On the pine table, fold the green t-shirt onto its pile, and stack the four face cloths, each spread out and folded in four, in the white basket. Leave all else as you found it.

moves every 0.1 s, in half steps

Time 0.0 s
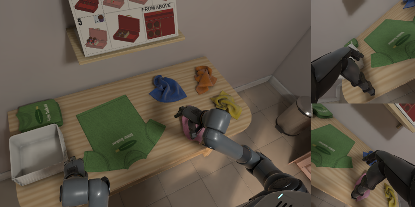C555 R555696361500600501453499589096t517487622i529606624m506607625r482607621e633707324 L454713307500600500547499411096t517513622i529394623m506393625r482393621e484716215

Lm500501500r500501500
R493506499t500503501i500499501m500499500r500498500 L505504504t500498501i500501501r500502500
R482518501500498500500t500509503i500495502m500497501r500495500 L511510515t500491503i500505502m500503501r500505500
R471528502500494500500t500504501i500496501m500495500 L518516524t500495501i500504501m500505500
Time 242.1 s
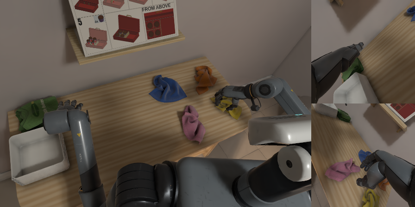C555 R602692388500600500418500557035t517521623i526572625m506572625r485572621e676663310 L437701356500600500529500404028t558397574i533357596m506347602r478354595e481696265

L539492476499508498500
L534494479500506500500e521506484
L530496481500504500500e519504485
L525496483499504498500e514500485
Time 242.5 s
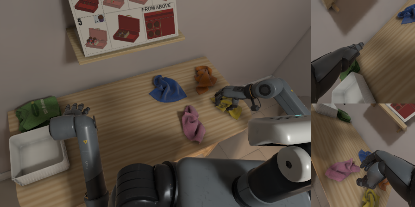C555 R602692388500600500418500557035t517521623i526572625m506572625r485572621e676663310 L445700351500600500524500403028t558397574i533357596m506347602r478354595e485697261

L520496486499504498500e509498488
L511498491
R500500500 L505498497
hold
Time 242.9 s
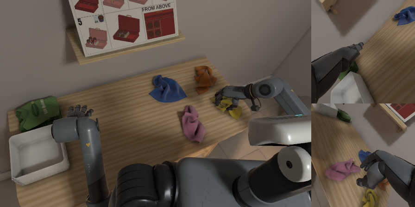C555 R602692388500600500418500557035t517521623i526572625m506572625r485572621e676663310 L448699349501600500523499403028t558397574i533357596m506347602r478354595e487697259

hold
hold
Lt505503502i500502503m500501501
Lt519520512i499512512m500509508r500503504
Lt520549530i497524521m500520515r502514513
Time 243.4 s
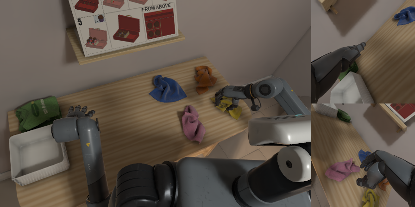C555 R602692388500600500418500557035t517521623i526572625m506572625r485572621e676663310 L448699349501600499523499403032t570406580i532364604m506352607r478356597e486697259

Lt497576544i496532523m500532519r502521518
Lt454591539i497523515m500531514r503531520
Lt441572520i498515507m500523508r502519511
Lt458543504m500515503r502516507
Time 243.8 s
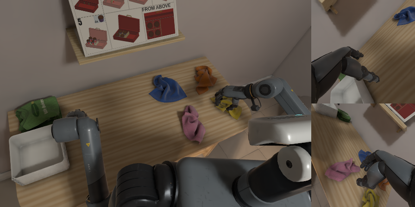C555 R602692388500600500418500557035t517521623i526572625m506572625r485572621e676663310 L448699349501600499523499403093t531501625i529394623m506387624r481385619e486697259

Lt482520496r501509503
Lt491508497
Lt494503499m500501500
hold
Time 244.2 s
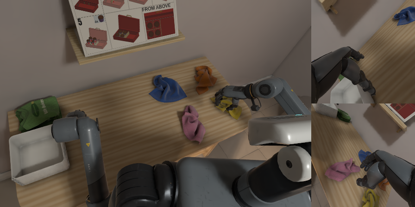C555 R602692388500600500418500557035t517521623i526572625m506572625r485572621e676663310 L448699349501600499523499403096t518513622i529398625m506393625r482393621e486697259

R495498498501498502500
R486494496501494506500
R478490494504490511500e499502498
R470484492504486516500e502500499
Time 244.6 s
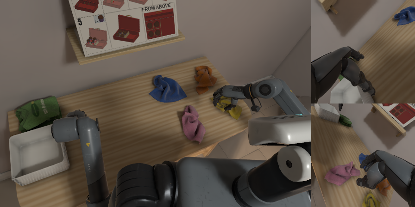C555 R598690387494600502415494552035t517521623i526572625m506572625r485572621e676663310 L448699349501600499523499403096t517513622i529398625m506393625r482393621e486697259

R464480488506482519500e500502500
R457474490508480526500e499504498
R455468489510480529500e498506497
R451460491513482534500e497508495
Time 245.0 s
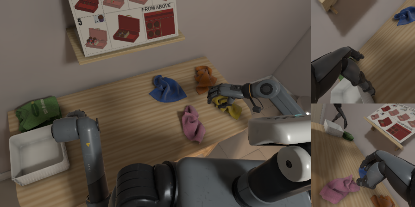C555 R588684385475597506411474538035t517521623i526572625m506572625r485572621e675664310 L448699349501600499523499403096t517513622i529398625m506393625r482393621e486697259

R451454495514484538500e495510496
R456448500515486540500e496508498
R462444506517490543500e496508498
R467440514517498546500e495510496
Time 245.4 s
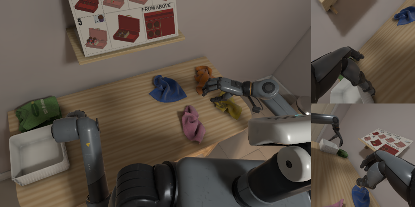C555 R578672386446583514421444525035t517521623i526572625m506572625r485572621e675665309 L448699349501600499523499403096t517513622i529398625m506393625r482393621e486697259

R477442524516504544500e495512496
R488446536515512542500e495512496
R499456547511520540500e494512494
R509470557507526537500e494512494
